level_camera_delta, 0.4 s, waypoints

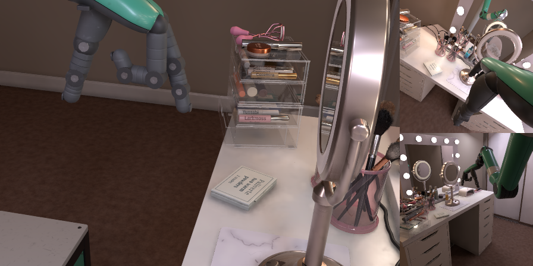R -79 234 568, 0 100 -1, 99 0 -13, 85, tips 21 -14 152, 22 129 153, 8 54 93. Camera 469, 2 45 90, 100 -5 0

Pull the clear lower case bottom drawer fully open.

R517563649501492499501t500500500i501500500m500500500
